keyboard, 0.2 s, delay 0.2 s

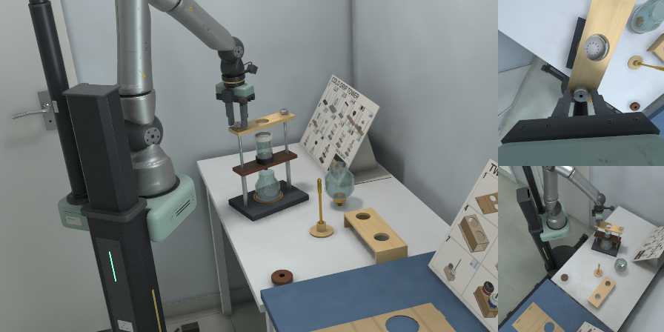R -92 647 1751, 0 100 0, 82 1 -58, 38. Base. Camera 954, -4 41 91, 100 9 0

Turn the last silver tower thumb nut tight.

> q25
